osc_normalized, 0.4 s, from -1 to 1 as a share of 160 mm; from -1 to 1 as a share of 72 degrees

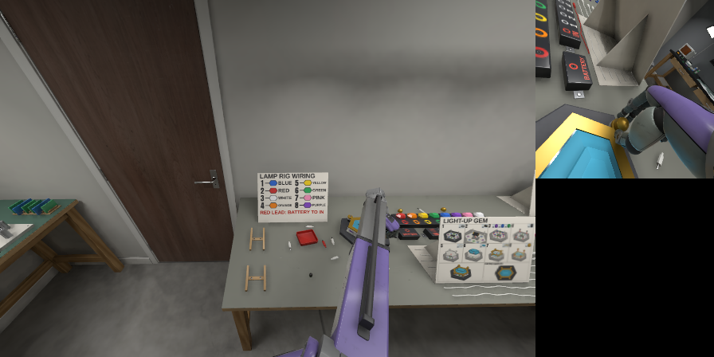R 497 -572 937, 1 -1 -100, -86 -51 -1, 17, tips 14 31 121, 24 63 123, 6 64 122, -8 28 65, -17 31 56. Base. Camera 42 151 1703, 80 -17 -57, -21 -98 0

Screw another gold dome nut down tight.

[0.002, -0.002, 0.006, 0.000, 0.000, -0.311, 0.95, 0.000, 0.000, 0.000, 0.000, 0.000, 0.000, 0.000, 0.000, 0.000, 0.001, 0.005, -0.006, 0.000, 0.000, 0.000, 0.000, 0.000, 0.000]
